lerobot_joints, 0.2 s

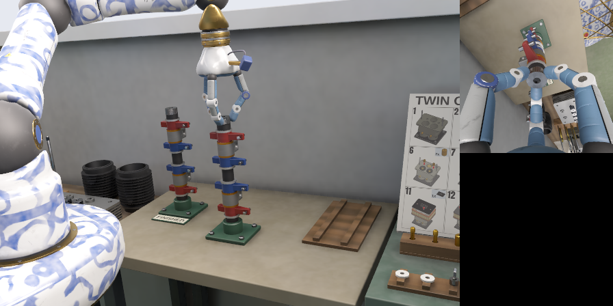R joints -53 57 -93 98 57 88 171, 508 -3 1058, 0 -1 -100, -81 59 0, 23, tips 0 -19 145, 17 10 146, -17 10 146. Torso joints 559. Base. Camera -173 -727 1268, 66 69 -28, 70 -71 -9
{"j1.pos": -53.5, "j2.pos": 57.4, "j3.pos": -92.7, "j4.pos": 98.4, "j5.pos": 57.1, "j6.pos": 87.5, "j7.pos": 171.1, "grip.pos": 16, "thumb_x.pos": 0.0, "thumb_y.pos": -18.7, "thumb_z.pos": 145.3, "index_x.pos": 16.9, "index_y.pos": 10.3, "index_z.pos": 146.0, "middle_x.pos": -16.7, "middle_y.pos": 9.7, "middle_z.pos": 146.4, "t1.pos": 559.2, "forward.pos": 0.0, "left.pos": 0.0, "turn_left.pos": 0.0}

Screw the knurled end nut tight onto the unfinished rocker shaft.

{"j1.pos": -53.1, "j2.pos": 57.3, "j3.pos": -92.7, "j4.pos": 98.0, "j5.pos": 56.6, "j6.pos": 87.8, "j7.pos": 170.5, "grip.pos": 6, "thumb_x.pos": 0.0, "thumb_y.pos": -13.2, "thumb_z.pos": 142.3, "index_x.pos": 8.4, "index_y.pos": 5.3, "index_z.pos": 141.5, "middle_x.pos": -7.2, "middle_y.pos": 4.7, "middle_z.pos": 141.4, "t1.pos": 559.4, "forward.pos": 0.0, "left.pos": 0.1, "turn_left.pos": 0.0}
